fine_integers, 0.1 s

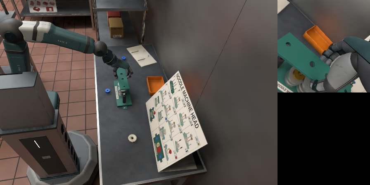R 77 -502 150, 0 0 -100, 1 -100 0, 47, tips 15 16 124, 24 77 125, 6 78 125. Base. Camera -718 -392 883, 65 -18 -73, -19 -98 7
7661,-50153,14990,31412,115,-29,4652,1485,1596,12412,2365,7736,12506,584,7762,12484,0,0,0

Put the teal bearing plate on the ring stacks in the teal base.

7599,-50167,14718,31412,128,-60,3158,1618,3641,12002,2269,6546,12307,554,6772,12260,-6,0,1
